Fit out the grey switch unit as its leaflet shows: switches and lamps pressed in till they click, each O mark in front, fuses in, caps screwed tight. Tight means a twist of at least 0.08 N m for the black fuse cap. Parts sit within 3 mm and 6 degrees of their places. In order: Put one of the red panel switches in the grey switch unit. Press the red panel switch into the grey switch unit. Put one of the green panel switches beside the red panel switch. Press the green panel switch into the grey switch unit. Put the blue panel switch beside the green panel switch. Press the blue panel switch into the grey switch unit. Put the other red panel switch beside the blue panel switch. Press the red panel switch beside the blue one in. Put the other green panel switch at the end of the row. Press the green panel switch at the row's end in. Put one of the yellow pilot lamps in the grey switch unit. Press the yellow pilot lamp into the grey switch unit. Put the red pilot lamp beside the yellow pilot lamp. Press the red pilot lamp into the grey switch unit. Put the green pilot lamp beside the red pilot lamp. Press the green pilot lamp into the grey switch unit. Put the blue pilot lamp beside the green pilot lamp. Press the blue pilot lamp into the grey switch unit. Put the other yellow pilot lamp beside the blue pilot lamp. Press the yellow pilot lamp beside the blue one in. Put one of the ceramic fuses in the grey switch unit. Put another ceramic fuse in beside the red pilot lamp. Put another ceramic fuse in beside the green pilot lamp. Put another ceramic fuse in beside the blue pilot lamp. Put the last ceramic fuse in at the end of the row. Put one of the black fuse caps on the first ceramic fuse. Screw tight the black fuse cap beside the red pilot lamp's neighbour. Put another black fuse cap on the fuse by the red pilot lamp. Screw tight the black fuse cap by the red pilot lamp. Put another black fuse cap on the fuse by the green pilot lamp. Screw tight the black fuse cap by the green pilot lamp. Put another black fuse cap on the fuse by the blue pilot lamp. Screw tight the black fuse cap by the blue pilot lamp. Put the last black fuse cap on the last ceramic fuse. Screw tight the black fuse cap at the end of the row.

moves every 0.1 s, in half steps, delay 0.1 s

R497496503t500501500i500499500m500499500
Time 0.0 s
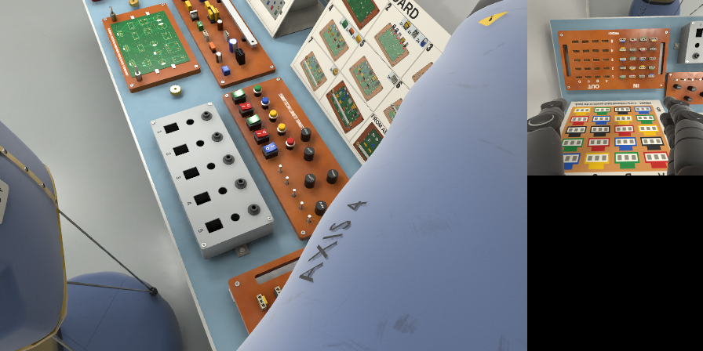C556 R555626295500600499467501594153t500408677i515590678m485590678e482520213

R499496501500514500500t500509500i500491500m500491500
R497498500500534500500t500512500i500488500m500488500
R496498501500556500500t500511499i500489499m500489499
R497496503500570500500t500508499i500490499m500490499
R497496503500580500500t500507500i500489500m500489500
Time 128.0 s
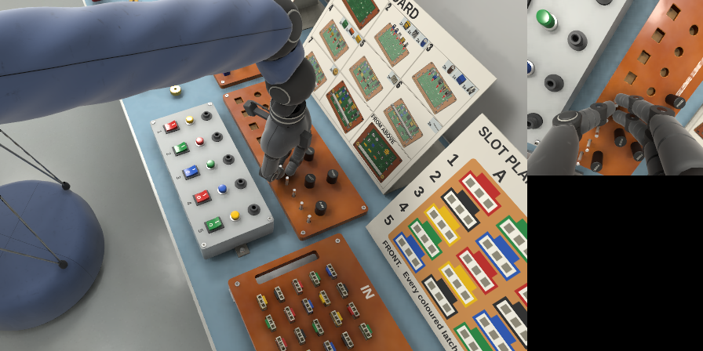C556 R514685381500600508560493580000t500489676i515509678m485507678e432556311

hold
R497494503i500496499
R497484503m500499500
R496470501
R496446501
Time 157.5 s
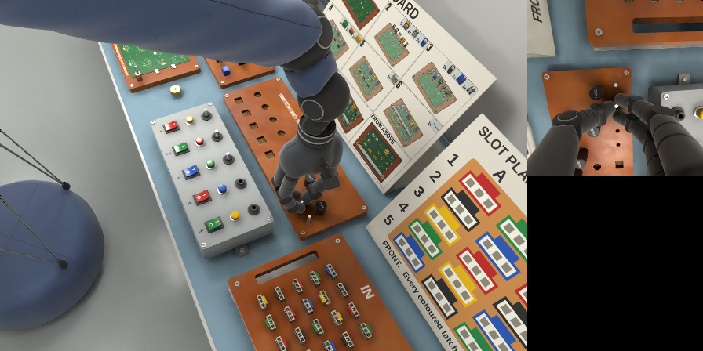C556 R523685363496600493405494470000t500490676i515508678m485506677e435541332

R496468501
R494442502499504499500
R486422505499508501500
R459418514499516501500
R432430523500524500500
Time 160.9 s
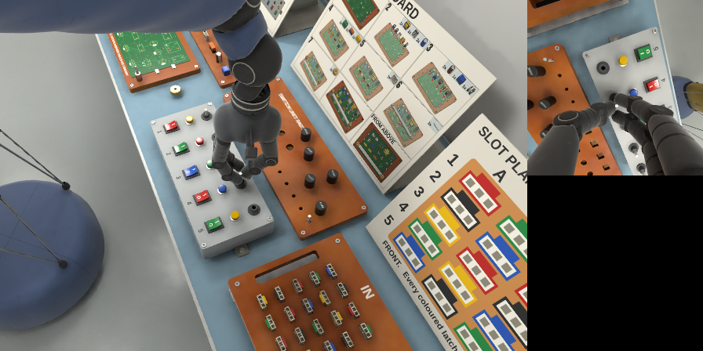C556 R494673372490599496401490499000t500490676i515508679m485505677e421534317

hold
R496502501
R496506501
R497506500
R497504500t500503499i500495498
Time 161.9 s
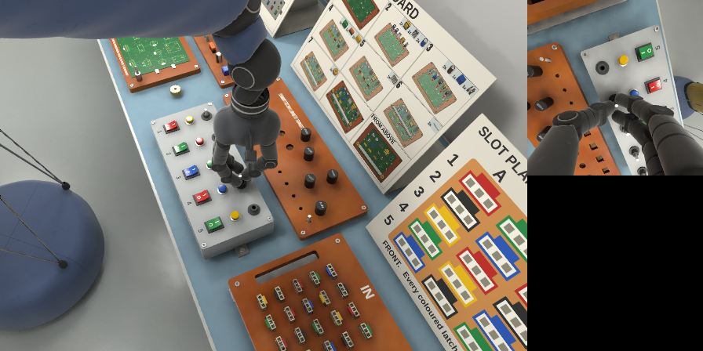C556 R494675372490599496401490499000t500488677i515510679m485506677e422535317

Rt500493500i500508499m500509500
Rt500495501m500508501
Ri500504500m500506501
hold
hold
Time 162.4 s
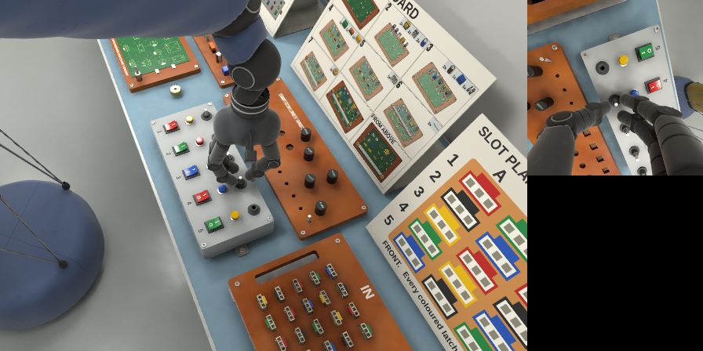C556 R494675372490599496401490499013t500481677i515517678m485516678e422535317

Rm500501500
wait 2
R497486500i500499500
R500476500499496499500
R518470490499480499500
R538472477499458499500
R554482468501436499500
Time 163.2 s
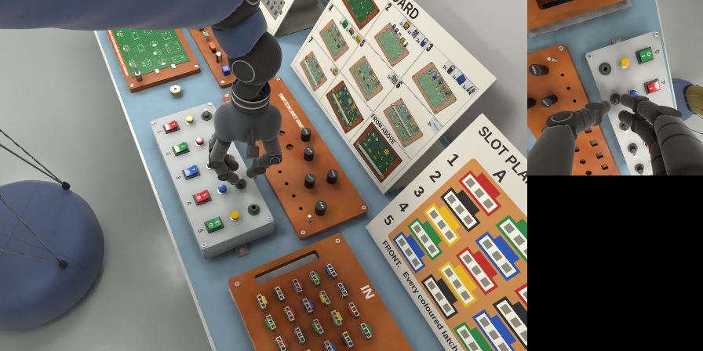C556 R496672371491599495401491493013t500481677i515517678m485517678e421533319

R559490464500420497500
R563494463500412497500
R562494464500410497500
R560500463500410497500
R558506462500412494500e518504527
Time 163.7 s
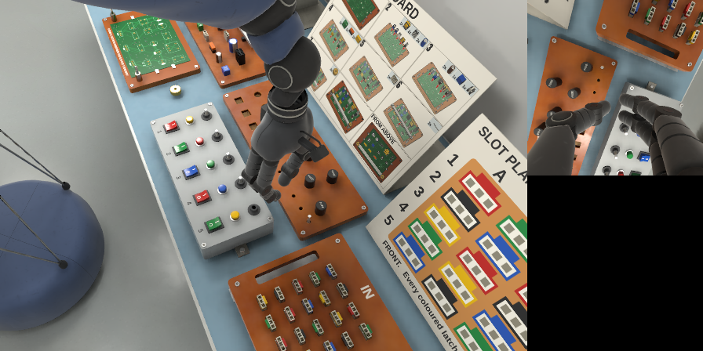C556 R512670361496600491430491429013t500481677i515516678m485517678e423526331

R547518469500428494500e522528494
R535526477502448496500e525550468
R516528485500472497500e522550462
R504522496500490497500e516540470
R497510503
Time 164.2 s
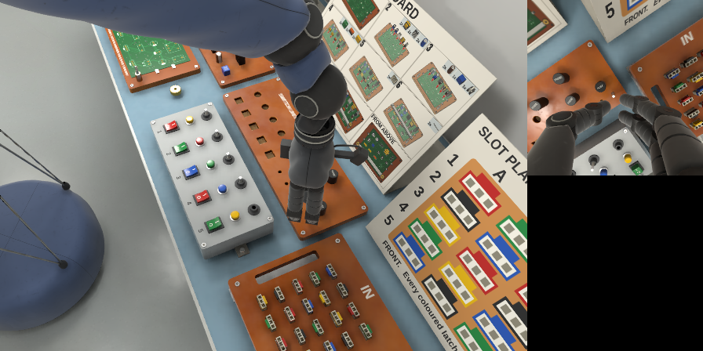C556 R524675354503600492479492403013t500481677i515516678m485517678e427532330

R496506504
R497502503501500499500
hold
hold
hold
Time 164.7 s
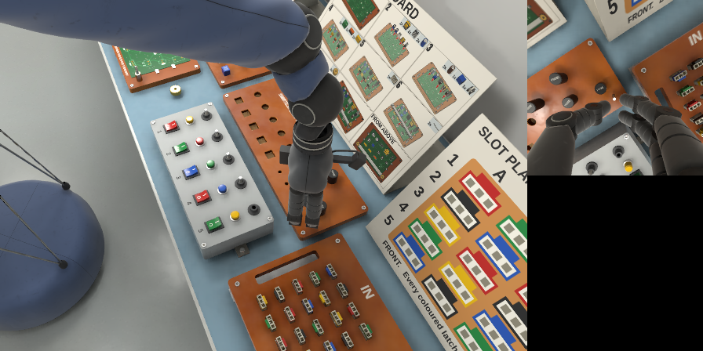C556 R524678354504600492480493402013t500481677i515516678m485517678e428535327

R496496501
hold
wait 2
R499504501
R498510504
R498516504
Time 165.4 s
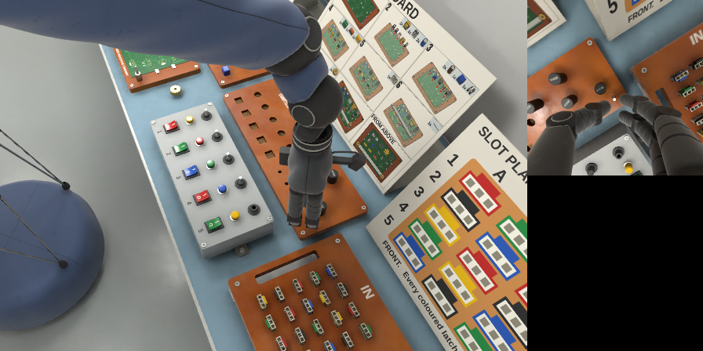C556 R524679354504600492480493402013t500481677i515516678m485517678e428535327

R499518501
R497518500
R497514500
R497508500
R496504501
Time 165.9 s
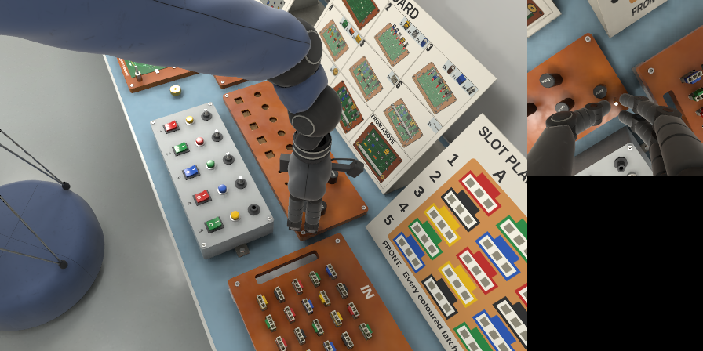C556 R524684355504600492480493402013t500481677i515516678m485517678e430537327

R497500503
hold
hold
R497496500t500506500i500495500m500496500
Rm500495500
Rt500506500i500494500m500495500
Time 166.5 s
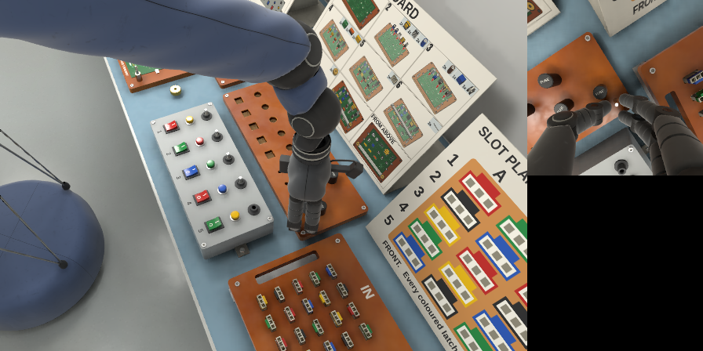C556 R524685355504600492480493402009t500484677i515514678m485515678e431538327

Rt500506500i500494500m500495500
Ri500495500m500495500
Rt500502499i500499499m500499500
Rt500504498i500497498m500499499
Ri500496498m500499499
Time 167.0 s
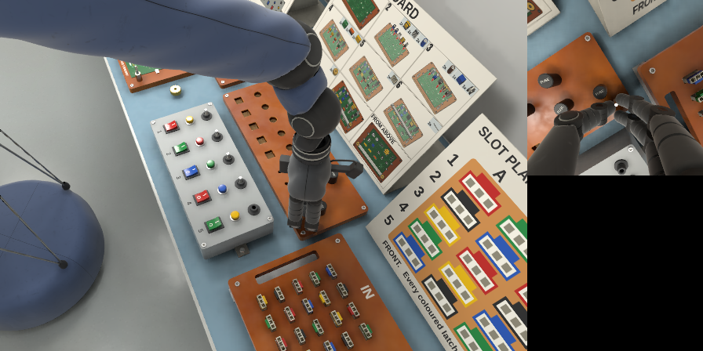C556 R524685355504600492480493402000t500489677i515510679m485509678e431538327

Rt500505498i500495498m500498499
R497494500
R496484501
R496470501501502499500t500503499
R496446501501504499500
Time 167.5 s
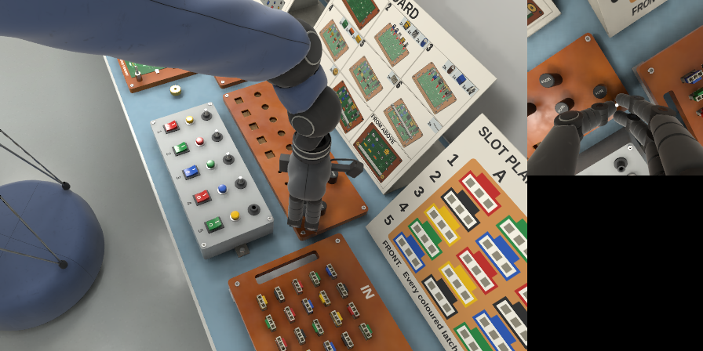C556 R524683355504600492480493402000t500491677i515510678m485508677e430537327

R489426502500506500500
R466418504499514501500
R442424506499522501500
R417450506500526500500
R405480507500526500500
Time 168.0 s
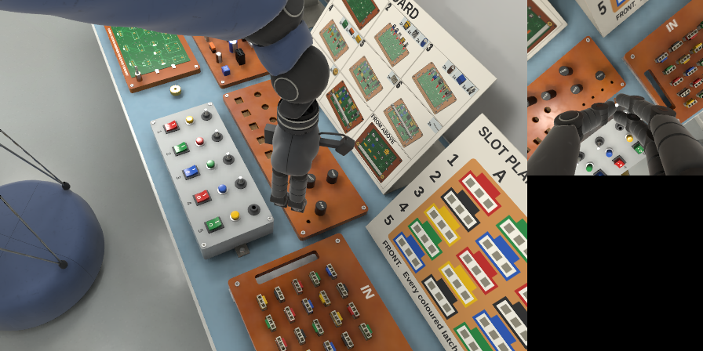C556 R513665356504600492465494407000t500491677i515510678m485508677e417527321

R413502505500522503500
R433510506500516503500
R458516507
R480518504499504501500
R491514502
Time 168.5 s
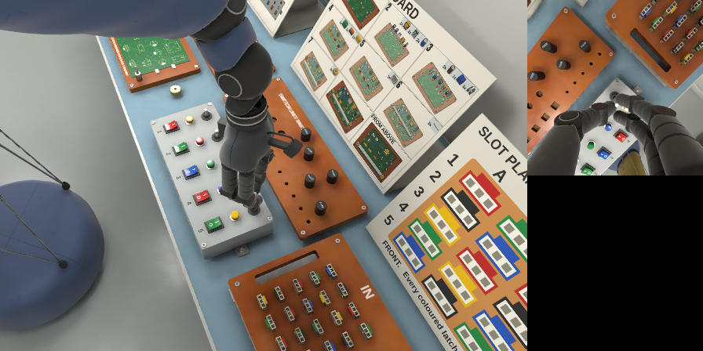C556 R499668357503600492454494412000t500491677i515510678m485508677e412527313

R496508501
R497504500
hold
R497498500
hold
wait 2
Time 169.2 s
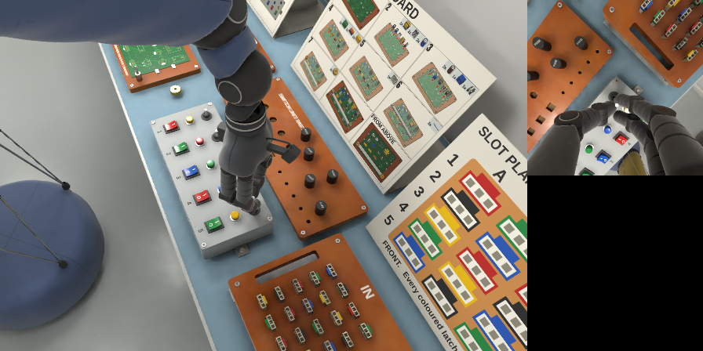C556 R498670356502600492454494412000t500491677i515510678m485508677e413528313

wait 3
R497500503
R498502504
R498506504500498500500
R497506503
R497506500
R497504500
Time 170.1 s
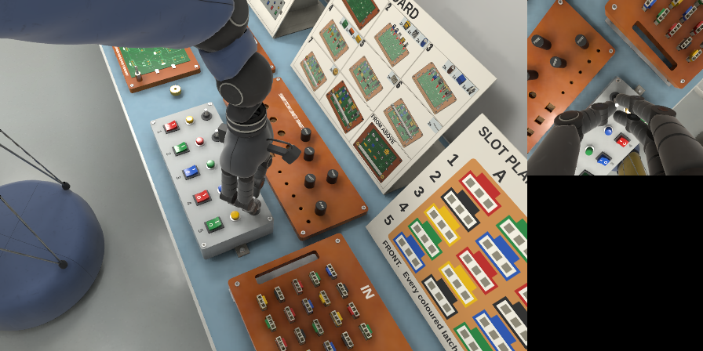C556 R498672357502600492454493411000t500491677i515510678m485508677e414529313

R497502500
R497500503
hold
hold
hold
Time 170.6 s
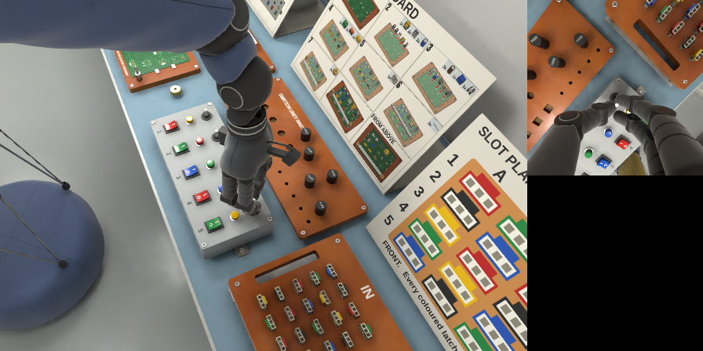C556 R499673357502600492454493411000t500491677i515510678m485508677e414530314

hold
hold
R497502500
R497506500
R497508500
R497506500t500502499
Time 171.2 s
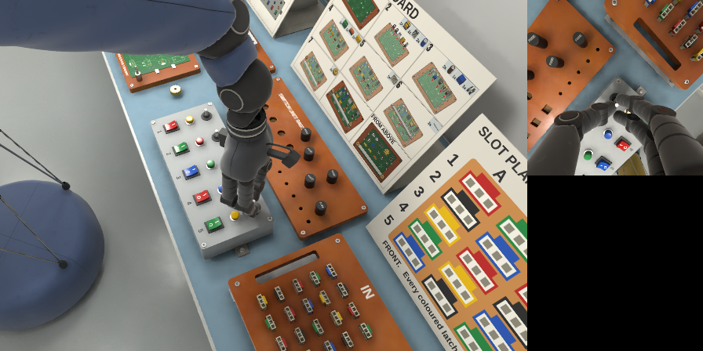C556 R498674357502600492454493411000t500491677i515510678m485508677e415530313

Rt500501500i500498500
Rt500499500i500501500m500501500
Rt500498500i500502500m500503500
Rt500497499i500504499m500504500
Rt500496500i500504500m500505500
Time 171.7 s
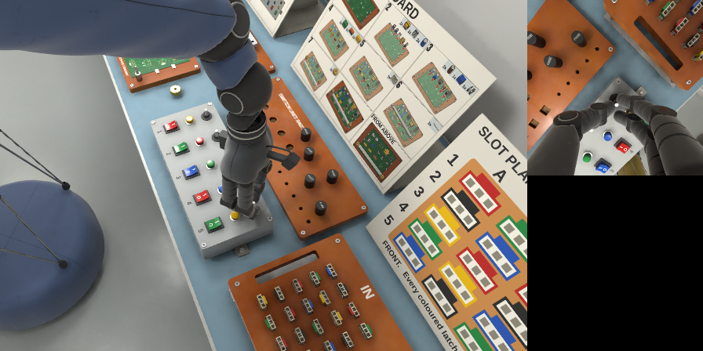C556 R498675357502600492454494411000t500488677i515512678m485510677e415531313

Rt500493500i500506500m500506501
Ri500503500m500505501
Rm500504501
hold
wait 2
R499484501t500494500i500506500m500507500
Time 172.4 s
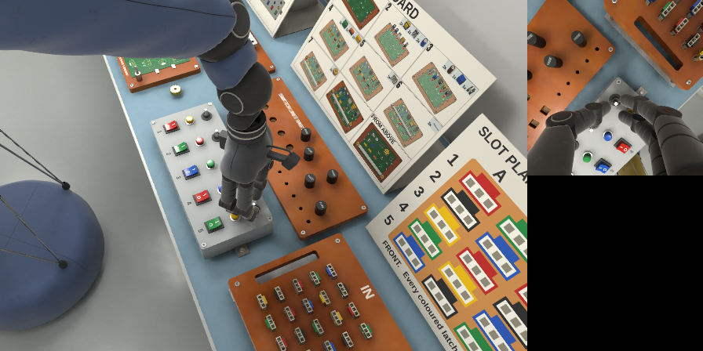C556 R498675357502600492454494411013t500482677i515517678m485516678e415531313

R500474506503500500500
R511470525503496500500m500505500
R525474550503490500500
R541484573501480501500
R549490585501472501500
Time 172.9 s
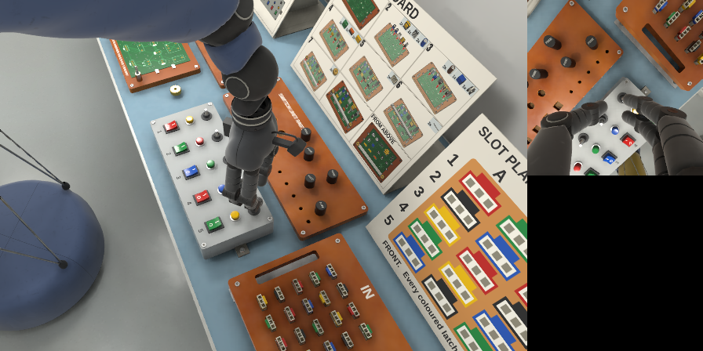C556 R501670362502600494457495410024t500476677i515522678m485523678e416529317

R551494588503468500500e555520556
R551494588504466499500e556534542
R550496587504468499500e557540543
R548496588503468500500e556536552
R550500590503468500500e556540554
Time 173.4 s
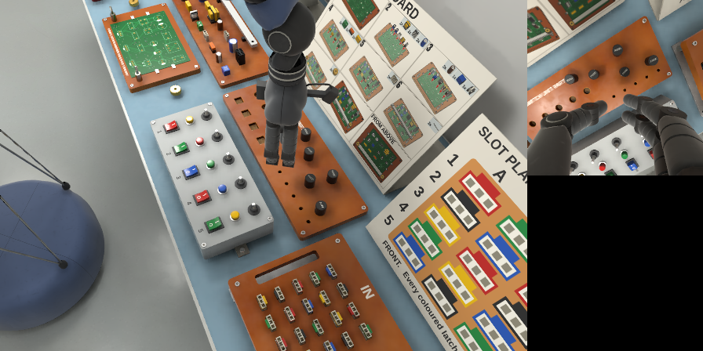C556 R516670385502600496484496401025t500476677i515523678m485523678e429532333

R549502585501470499500e553542554
R537514569503478500500e544538547
R525520550503486500500e536538532
R511522525504494499500e528540507
R502520509e520538490
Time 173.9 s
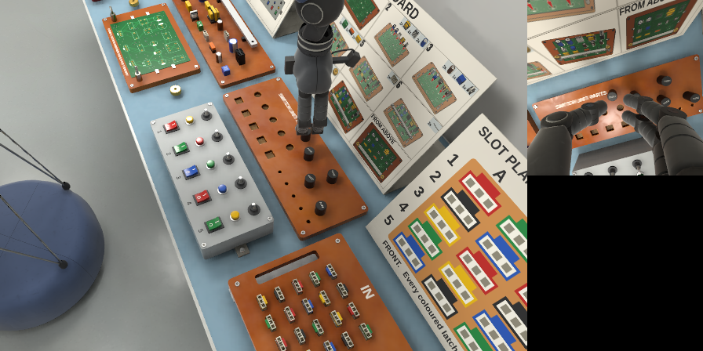C556 R527673405501600497508497400025t500476677i515523678m485523678e441540347

R500514500503500500500e515530490
R499508501
R497504500501500501500
R497500500
R497498500
